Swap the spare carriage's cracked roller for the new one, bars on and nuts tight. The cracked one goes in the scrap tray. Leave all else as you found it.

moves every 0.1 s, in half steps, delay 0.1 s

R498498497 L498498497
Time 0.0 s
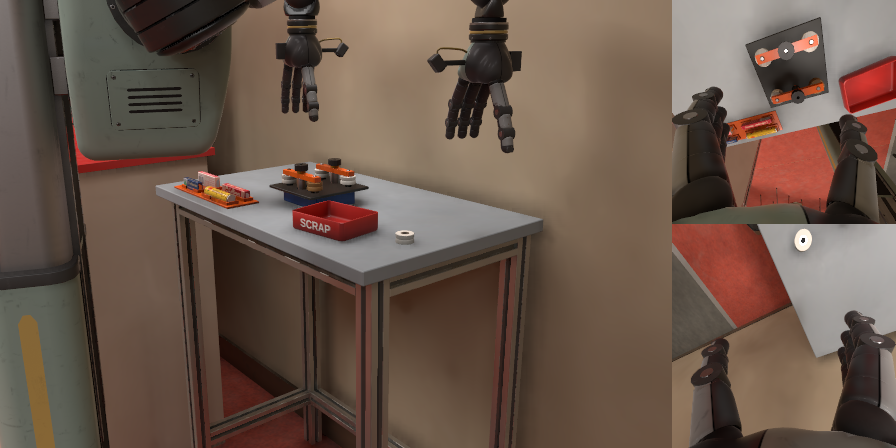C516 R555543522499600500471499596126t500425645i523574647m500574647r477574647e529453452 L480541595500600500530500404126t500576645i523426647m500426647r477426647e410439596

B500496500
B500485500
B500470500
B500456500
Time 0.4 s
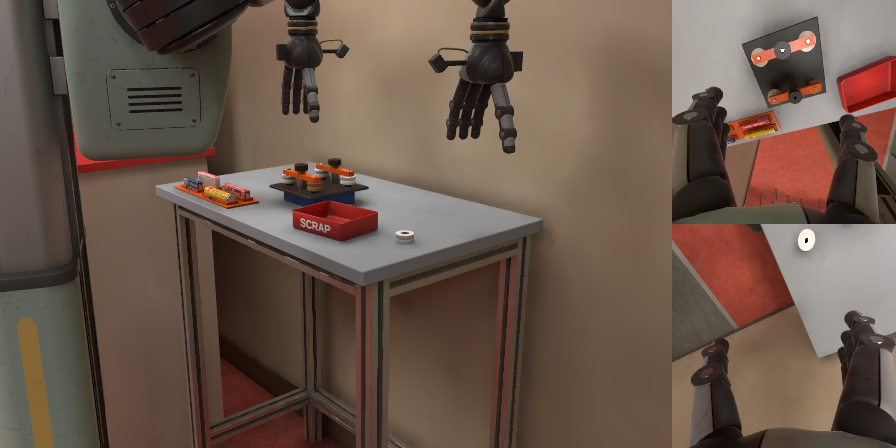C516 R556543521499600500471500596126t500425645i523574647m500574647r477574647e529453450 L480542594500600499530499405126t500576645i523426647m500426647r477426647e411439594

B500447500
B500442500
B500441500
B500446500
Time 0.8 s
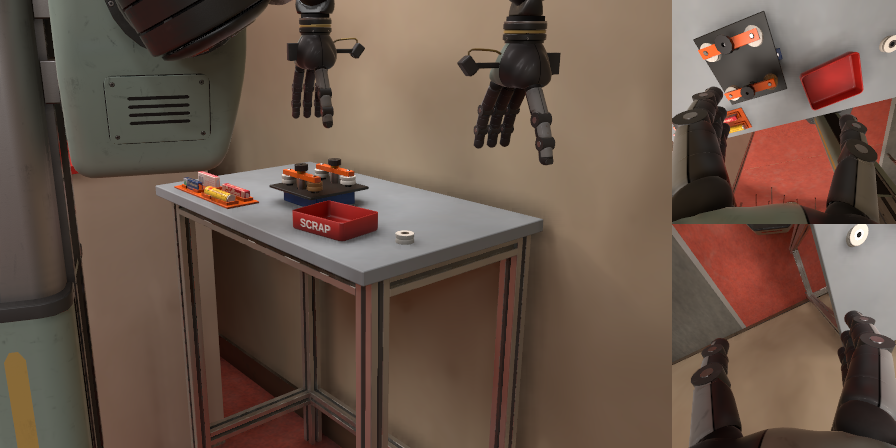C516 R564543494499600501472499596126t500425645i523574647m500574647r477574647e536453428 L488541568499600500530500404126t500576645i523426647m500426647r477426647e418439573

B500453500
B500464500
B500477500
hold
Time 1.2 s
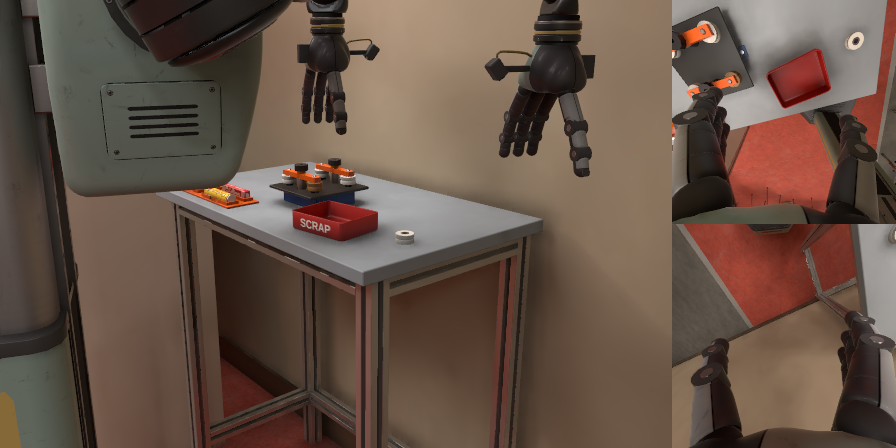C516 R569543477499600501471499596126t500425645i523574647m500574647r477574647e541453410 L493541551500600500530500404126t500576645i523426647m500426647r477426647e423439554

hold
hold
hold
hold
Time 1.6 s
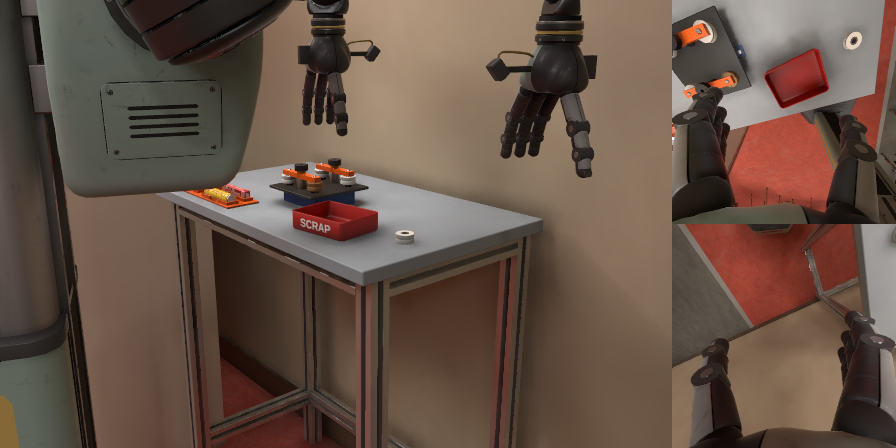C516 R569543478499600500471500596126t500425645i523574647m500574647r477574647e542453408 L493542551500600500530500404126t500576645i523426647m500426647r477426647e424439551

hold
hold
hold
hold
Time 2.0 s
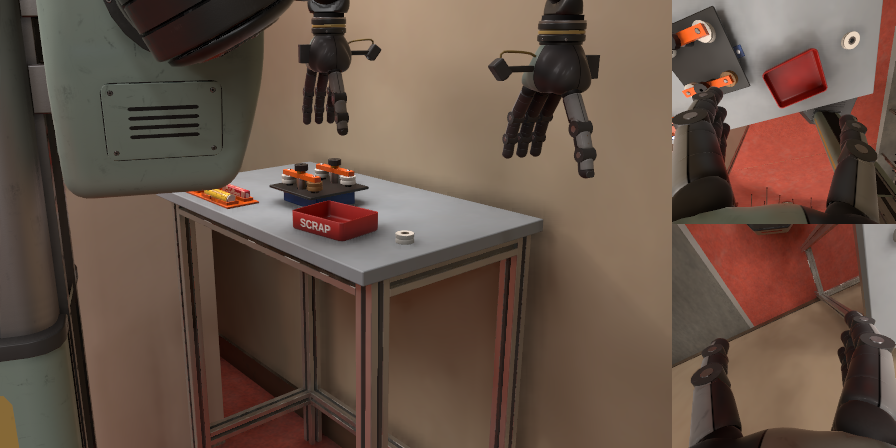C516 R569543477499600501472499596126t500425645i523574647m500574647r477574647e542453408 L494541550500600500530500404126t500576645i523426647m500426647r477426647e424439551

L492500510t500497500i500503500m500503500r500503500
R499498496 L489502520500498500500t500494500i500506500m500506500r500506500
L486504526502496499500t500491500i500509500m500509500r500509500
L484506530502496499500t500490500i500510500m500510500r500510500
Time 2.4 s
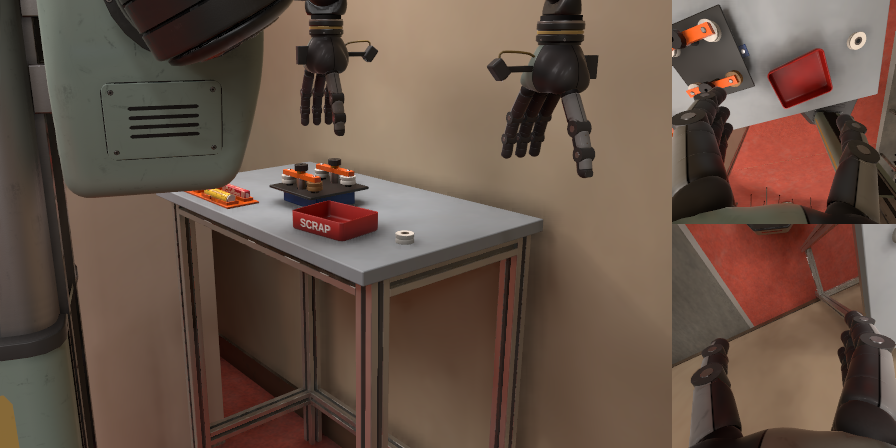C516 R569543477499600500471500596126t500425645i523574647m500574647r477574647e542453408 L492542554500600500531500405123t500571645i523431647m500431647r477431647e423440552

L482506534t500490500i500510500m500510500r500510500
L483506536500498500500t500492500i500510500m500510500r500510500
L485506535500496500500t500494500i500510500m500510500r500510500
L484506533500496500500t500494500i500511500m500511500r500511500
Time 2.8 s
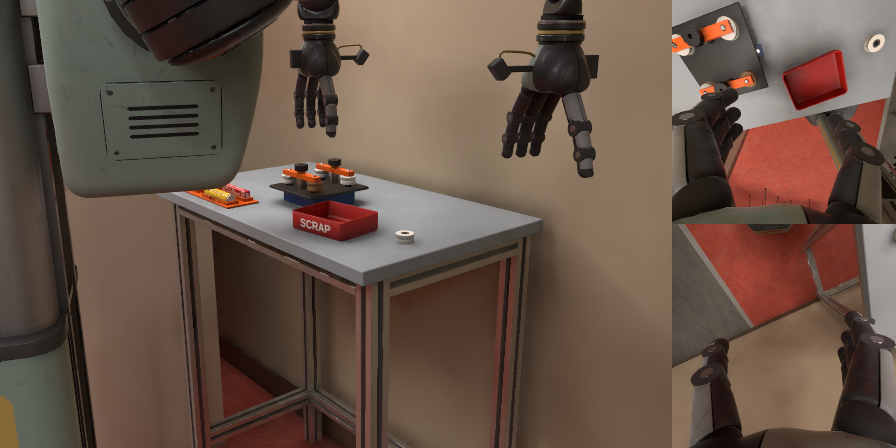C516 R569543477499600500471499596126t500425645i523574647m500574647r477574647e542453408 L489544562500600500533500405099t500560646i523444647m500444647r477444647e420442552

L483508531500496500500t500493500i500511500m500511500r500511500
L484508533t500492499i500511500m500511500r500511500
L484508533502498499500t500492499i500511500m500511500r500511500
L484508533502496499500t500491500i500512500m500512500r500512500
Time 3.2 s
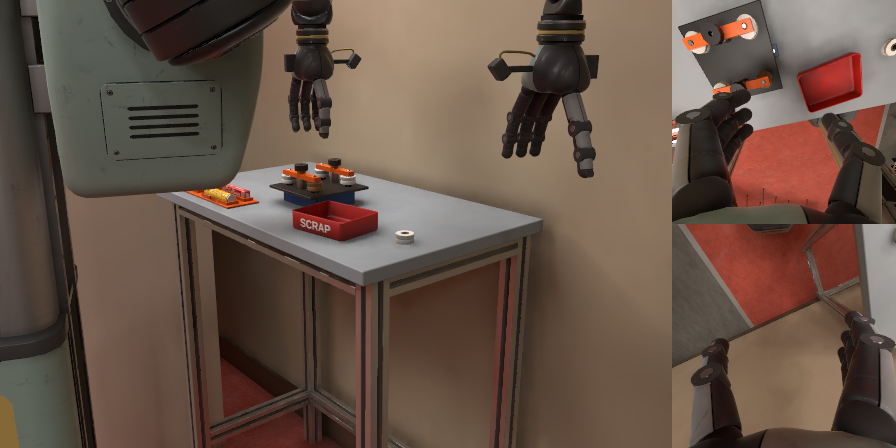C516 R569543477499600500471499596126t500425645i523574647m500574647r477574647e542453408 L486546569500600499535499406079t500553645i523457647m500457647r477457647e418443553

L484510533t500491500i500512500m500512500r500512500
L484510533501496502500t500490500i500505500m500505500r500505500
L484510533t500490500i500505500m500505500r500505500
L484510533500496500500t500490500
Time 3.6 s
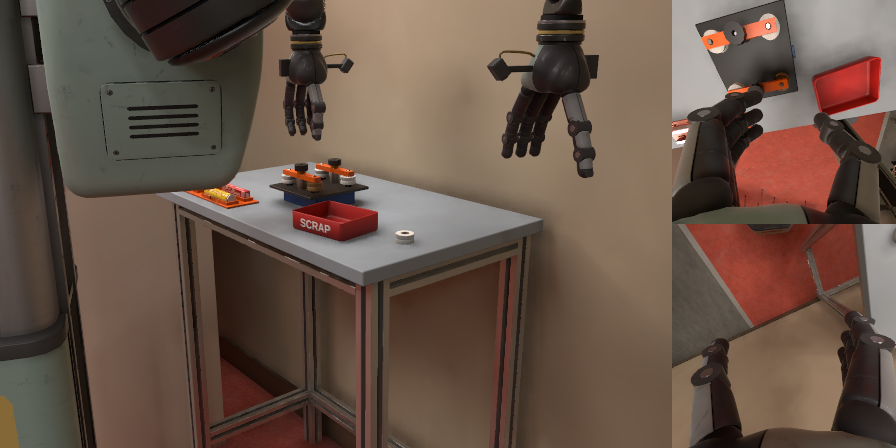C516 R569543477499600500471499596126t500425645i523574647m500574647r477574647e542453408 L482548577500600500538500407058t500543645i523468647m500468647r477468647e417444553

L484512533t500489500i500503500m500503500r500503500
L485512532502498499500t500496499i500504499m500504499r500504499
L486512526502498499500t500483496i500511498m500511498r500511498
L487512521t500498500i500501500m500501500r500501500
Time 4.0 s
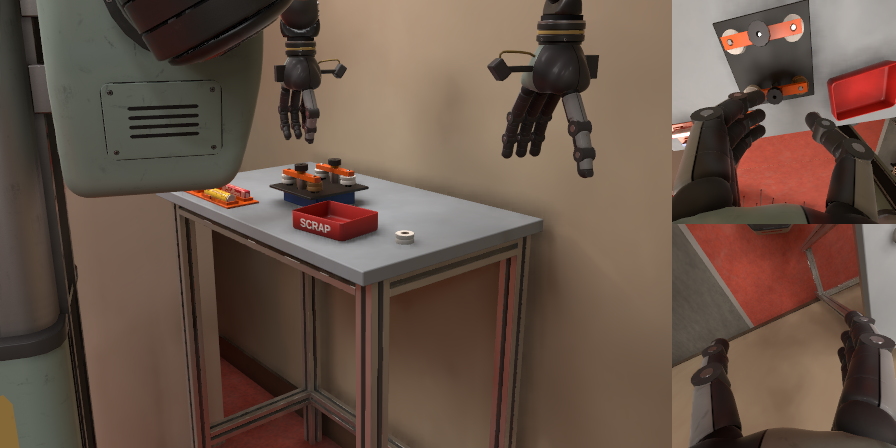C516 R569543477499600500471500596126t500425645i523574647m500574647r477574647e542453408 L479552585500600500539500408044t500534645i523472646m500472646r477472646e417446554

L492506510500498500500t500499501i500497501m500497501r500497501
L497500502i500495501m500495501r500495501
hold
hold
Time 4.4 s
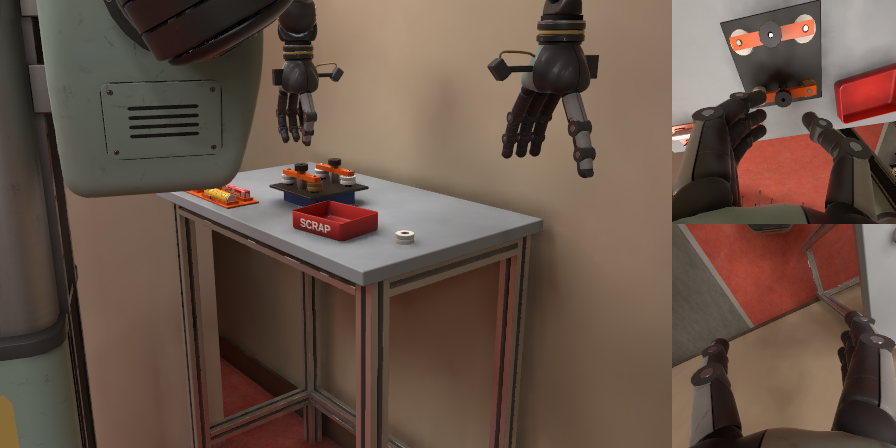C516 R569543477499600500471499596126t500425645i523574647m500574647r477574647e542453408 L478553587500600499540499409041t500531645i523471647m500471647r477471647e418447555

hold
hold
L498496497
L498494494
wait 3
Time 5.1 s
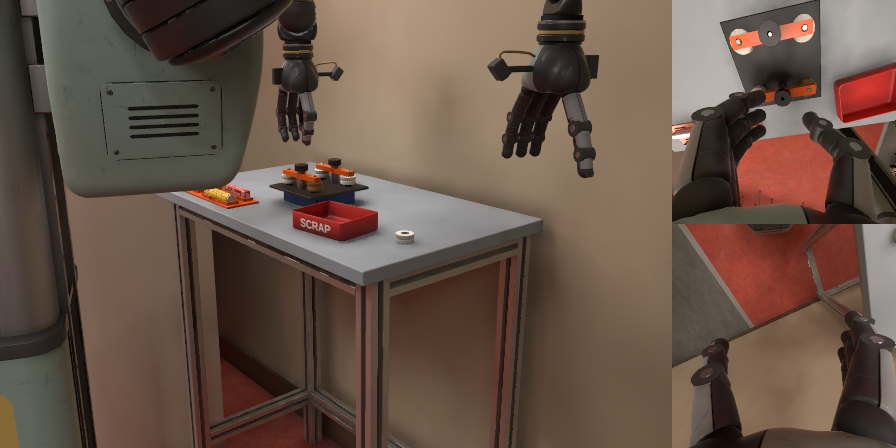C516 R569543477499600500471500596126t500425645i523574647m500574647r477574647e542453408 L478553587500600500540500409042t500531645i523471647m500471647r477471647e417447555

L496510498500508500500t500499500i500501500m500501500r500501500
L496524498501514502500t500490498i500505499m500505499r500505499
L494534499503518501500t500498500i500502500m500502500r500502500
L497538499502518499500t500493498i500504499m500504499r500504499
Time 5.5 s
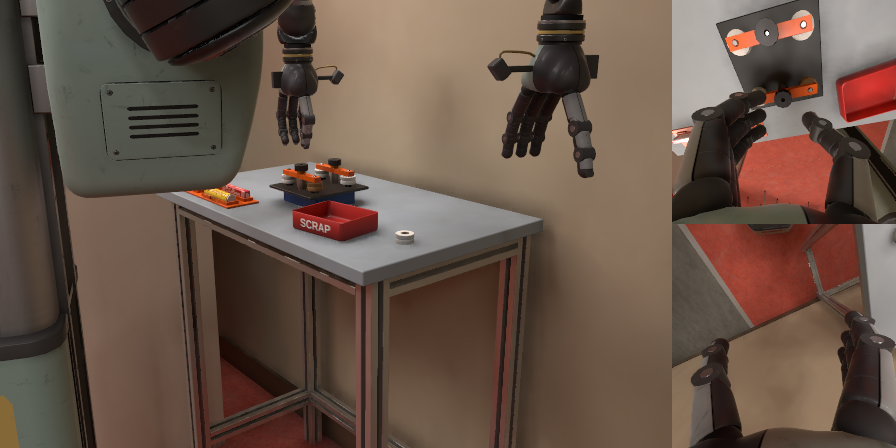C516 R569543477499600500471499596126t500425645i523574647m500574647r477574647e542453408 L478554587500600500537500407041t500530645i523472647m500472647r477472647e418448556

L496538498500512500500t500501500i500501500m500501500r500501500
L498534497500506500500
L499528498
L499522498i500499500m500499500r500499500
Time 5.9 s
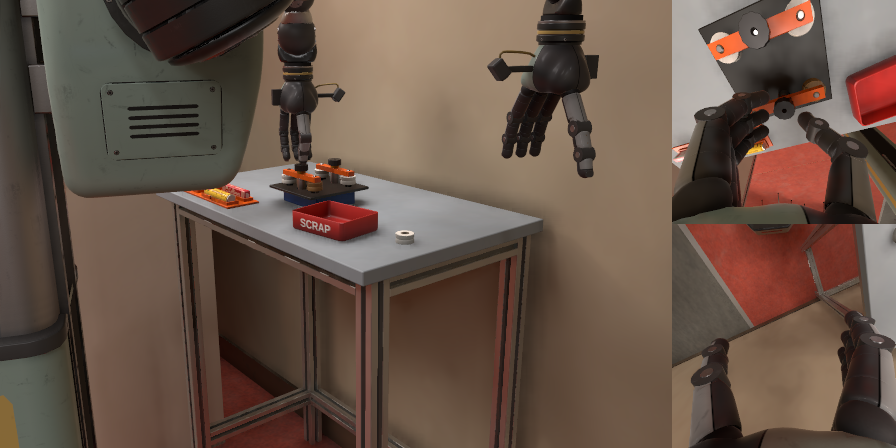C516 R569543477499600500471500596126t500425645i523574647m500574647r477574647e542453408 L477564587500600500527500404033t500526644i523475646m500475646r477475646e420451558

L498512497
hold
hold
hold
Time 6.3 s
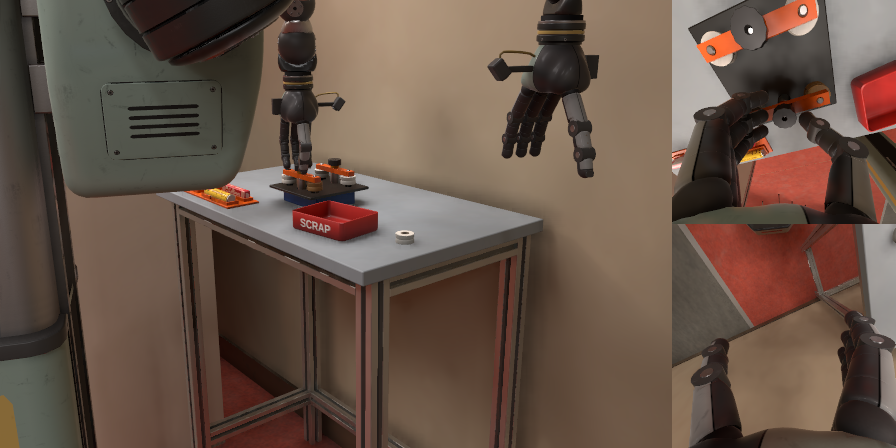C516 R569543477499600500471500596126t500425645i523574647m500574647r477574647e542453408 L477567587500600500526500404035t500527644i523474646m500474646r477474646e420453559

Lt500498500i500503500m500503500r500503500
L499498498500498500500t500494500i500507500m500507500r500507500
L499498498500496500500t500491500i500510500m500510500r500510500
L499498498500488500500t500496500i500502500m500502500r500502500
L499498498500452500500t500484494i500506498m500507498r500506498
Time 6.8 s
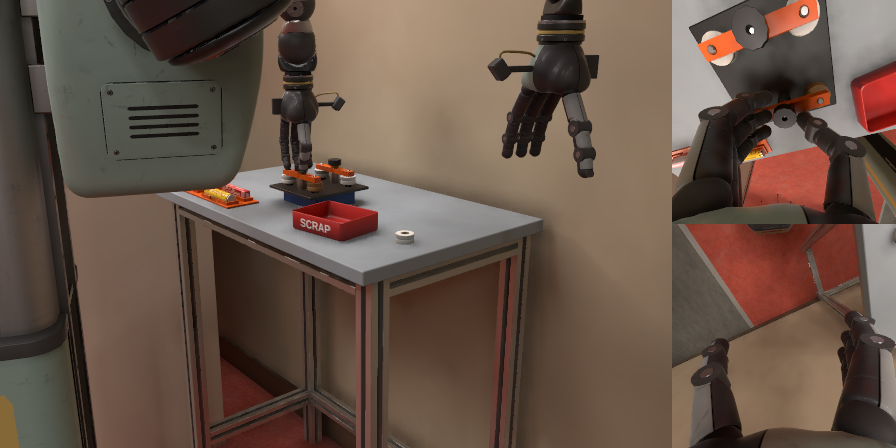C516 R569543477499600500471500596126t500425645i523574647m500574647r477574647e542453408 L477567587500600500528500404025t500523645i523480646m500480646r477480646e420454559

L499498498500412500500t500471485i500513495m500514494r500513495
L499498498500394500500t500463477i500518492m500520491r500518492
L497496502500390500500t500467480m500522491
L493496505500388500500t500467480i500510496m500528489r500510496
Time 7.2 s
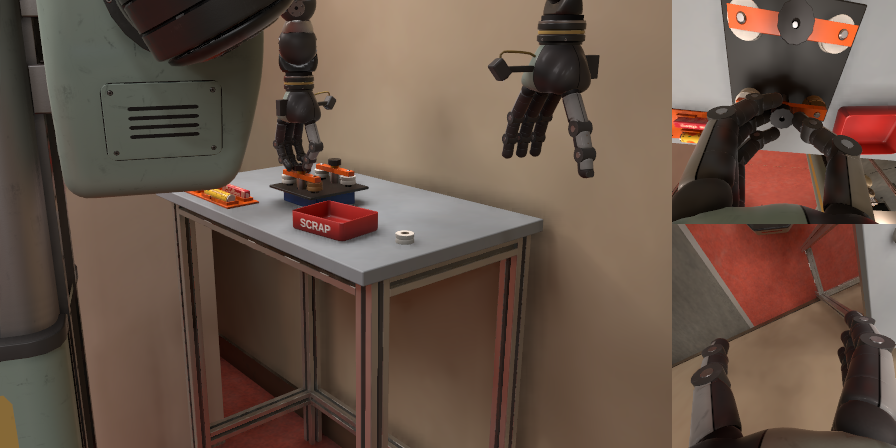C516 R569543477499600500471499596126t500425645i523574647m500574647r477574647e542453408 L478568586500600499573500432021t500516643i523492642m500478646r477492642e418458560

L491496504501390502500t500469481i500505499m500530488r500505499
L489494502501388502500
L488494501500390500500t500471483i500500501m500530489r500500501
L487496499500386500500t500473486i500498502m500528490r500498502
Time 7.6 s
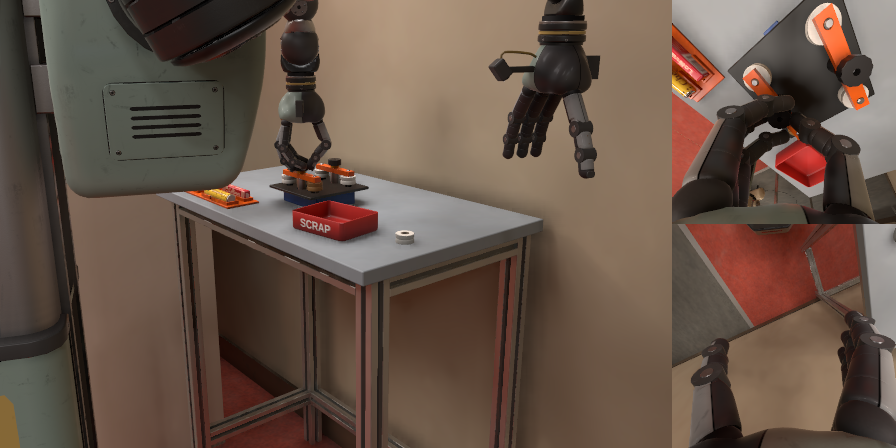C516 R569543477499600500472500596126t500425645i523574647m500574647r477574647e542453408 L479568587500600500600500497020t500515642i523501638m500477646r477501638e416463562

L488496496498386501500t500475487i500497502m500527490r500497502
L488496496498390501500t500477489i500496502m500525491r500496502
L489496495498390501500t500479490i500495502m500523492r500495502
L490496492498390501500t500481492i500495502m500522493r500495502e499510503
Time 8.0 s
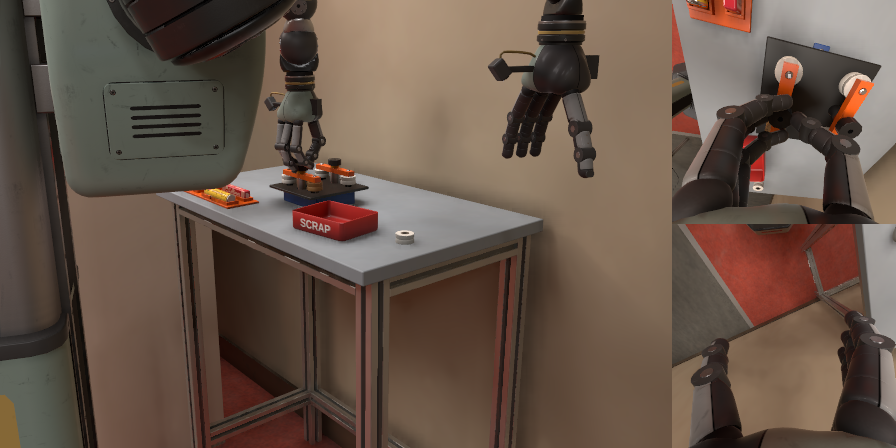C516 R569543477499600500471500596126t500425645i523574647m500574647r477574647e542453407 L479567588501600500561500579021t500516643i523499640m500477647r477499640e414467562

L490496492498388501500t500482492m500521493e503500501
L492498491499390503500t500482492
L494498492499390503500t500482492m500520493
L494498492500388500500i500499500r500499500e506498501
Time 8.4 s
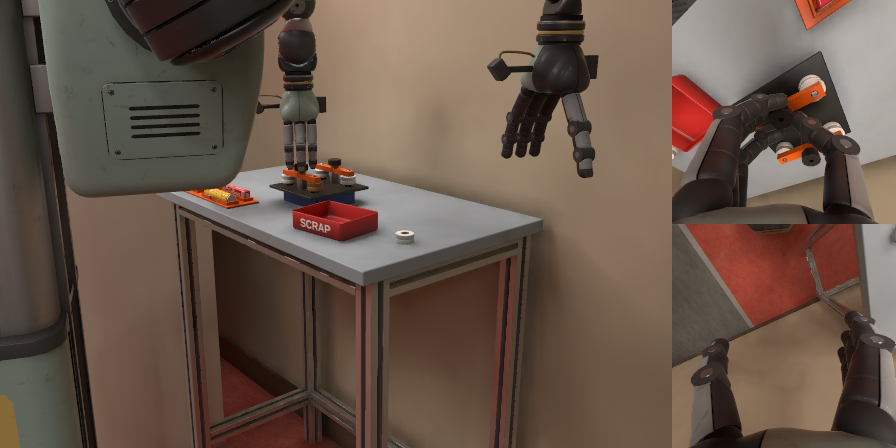C516 R569543477499600500471500596126t500425645i523574647m500574647r477574647e542453407 L478567588500600500484500599021t500517644i523494642m500478647r477494642e413467563

L496498491500390500500
L497498492498390501500
L500498493497392499500t500481492i500501500m500522493r500501500e504504502
L500498493500388500500
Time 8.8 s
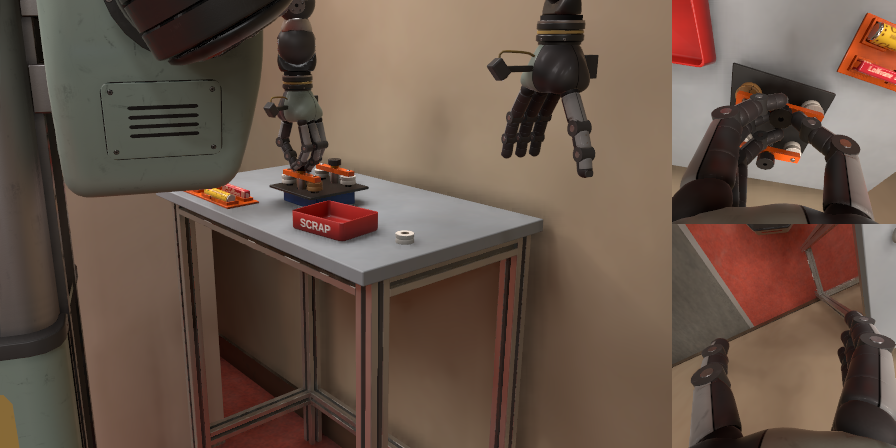C516 R569543477499600500471500596126t500425645i523574647m500574647r477574647e542453407 L477567588500600500417500555021t500516644i523494642m500478647r477494642e413468563

L500498493500388500500t500480491i500502500r500502500
L501498494499390498500e504504502
L502498496499388498500t500483493i500500501m500522493r500500501e508498502
L503498498500390500500t500485494i500498501m500518495r500498501
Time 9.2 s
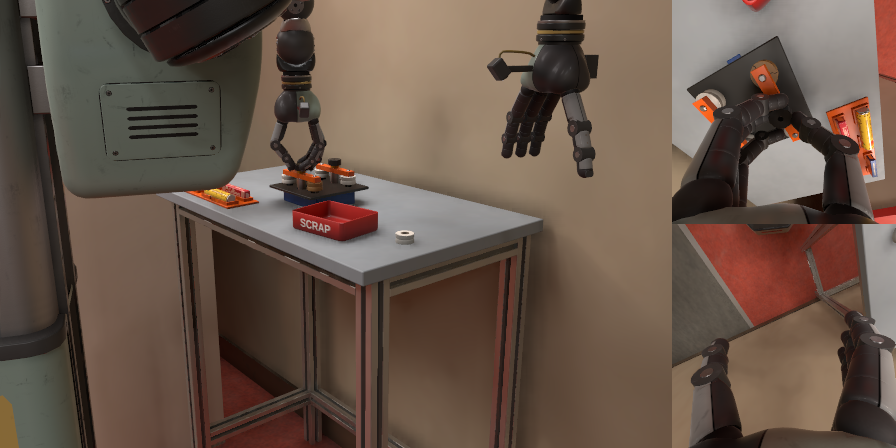C516 R569543477499600500471500596126t500425645i523574647m500574647r477574647e542453408 L477567587500600500403500475021t500516644i523495642m500477647r477495642e413467562

L504498499500388500500t500487495i500497501m500517495r500497501
L503498501500388500500t500489496i500496501m500515495r500496501
L501498502500396500500t500491497i500496501m500514496r500496501
L501498502500434500500t500491497m500515495
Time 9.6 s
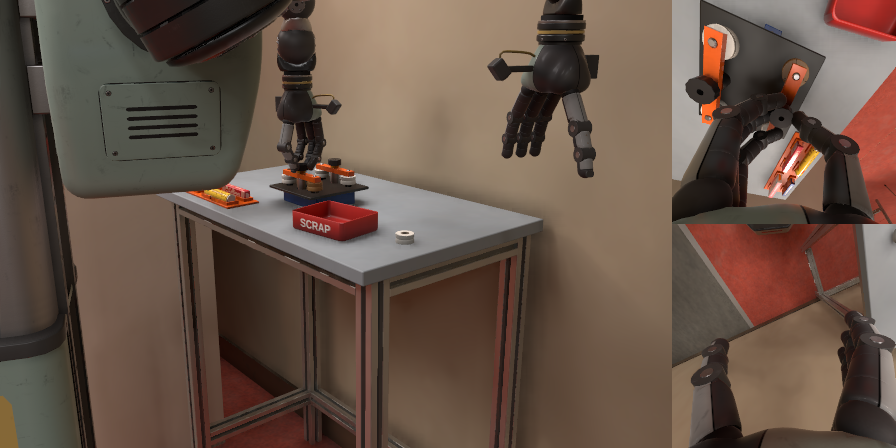C516 R569543477499600500471499596126t500425645i523574647m500574647r477574647e542453408 L477567587500600500443500418021t500517644i523493643m500478647r477493643e412469563

L500500500500476500500
Lt500487495
Lt500486494i500501500m500515495r500501500
Lt500489496m500512497
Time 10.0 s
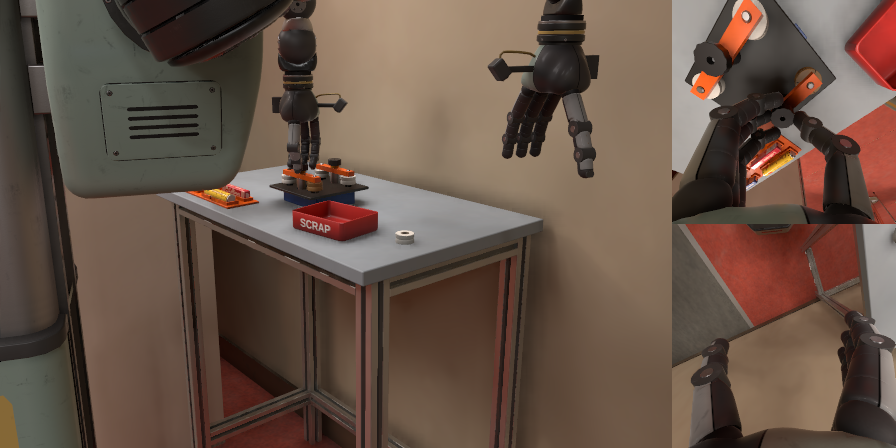C516 R569543477499600500471500596126t500425645i523574647m500574647r477574647e542453408 L477567587500600500479500402022t500519645i523490644m500479647r477490644e412471563

L500498500502502499500t500496499i500501500m500504499r500501500
L498498501502506499500t500501500i500499500m500500499r500499500
L498498501502516499500t500501500i500498500m500499500r500498500
L500498500500530500500t500501500e506494501
L499498498500562500500i500498500m500499500r500498500e513476498
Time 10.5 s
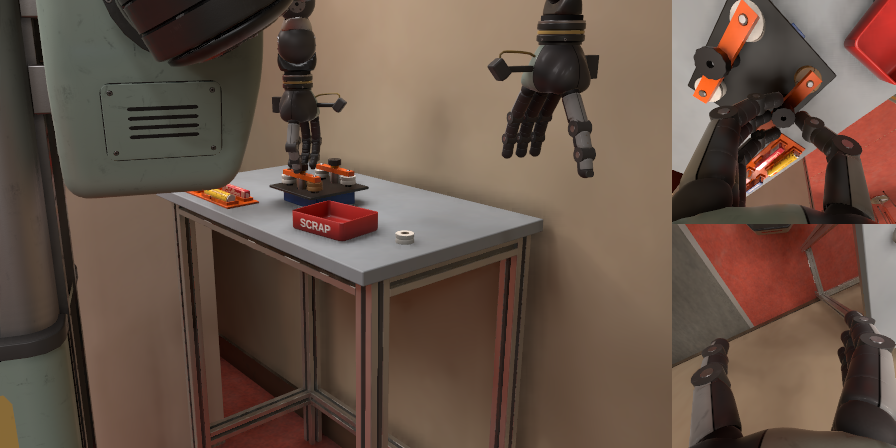C516 R569543477499600500471499596126t500425645i523574647m500574647r477574647e542453408 L477567587500600500474500403025t500521645i523490644m500478647r477490644e412470563

L497498499502594499500t500502500i500496500m500497500r500496500
L497498499502608499500t500506499i500490501m500494499r500490501
L498498497502610499500t500506499i500489502m500495500r500489502
L499496496502610499500i500491502m500498500r500491502e515478497
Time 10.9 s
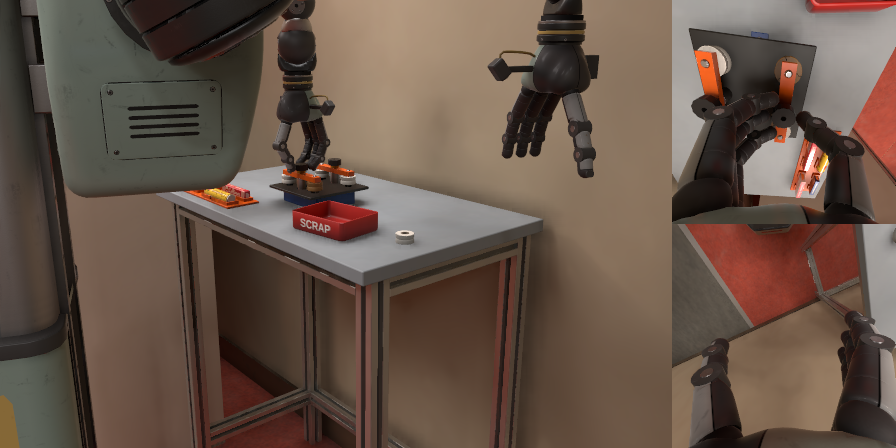C516 R569543477499600500471500596126t500425645i523574647m500574647r477574647e542453408 L477567587500600500424500435030t500523645i523485644m500475647r477485644e414465562

L498496497500610500500t500501500i500494501m500501500r500494501
L498498497500612500500m500502500e510492500
L499498498502608499500
L499498498502610499500
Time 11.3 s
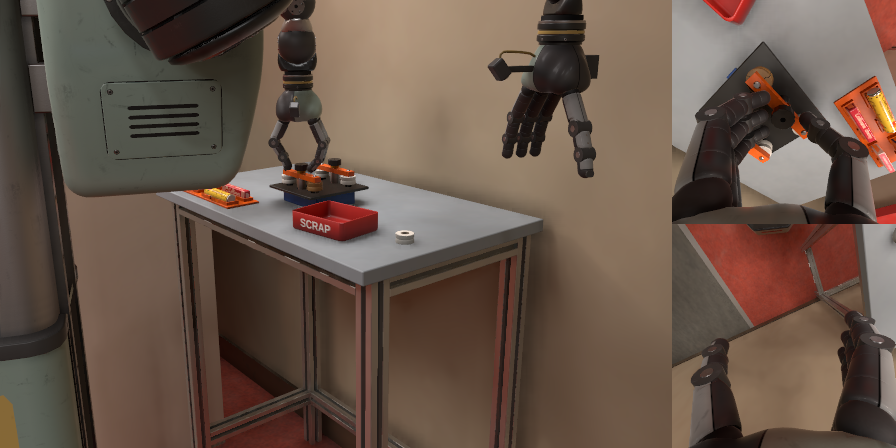C516 R569543477499600500471499596126t500425645i523574647m500574647r477574647e542453408 L478567587500600500402500521035t500527645i523476646m500474647r477476646e416461561

L498498497502608499500r500499501
L498498497502610499500i500499501
L498496497501608502500
L499496496500610500500
